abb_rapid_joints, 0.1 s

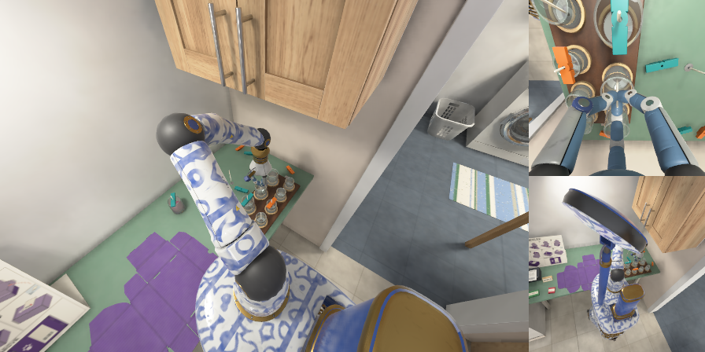R joints 10 52 -58 111 57 53 -69, 320 -344 892, 0 2 -100, 88 -48 -1, 0, tips 0 -6 147, 6 4 147, -8 5 146. Torso joints 572. Base. Head -54 50. Camera -15 89 1592, 38 -52 -77, -81 -59 0
MoveAbsJ [10.0,51.8,-57.8,110.7,56.6,53.3,-68.9], vmax, fine, tool0;
g_MoveTo 0.0;
Set_thumb [0.0,-6.2,146.7];
Set_index [6.3,3.5,146.6];
Set_middle [-8.1,4.8,146.2];
Set_torso [571.5];
Set_base [0.0,0.0,0.0];
Set_head [-54.0,50.0];

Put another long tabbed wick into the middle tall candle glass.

MoveAbsJ [10.0,51.7,-57.9,110.7,56.5,53.4,-68.7], vmax, fine, tool0;
Set_base [0.0,0.1,0.0];
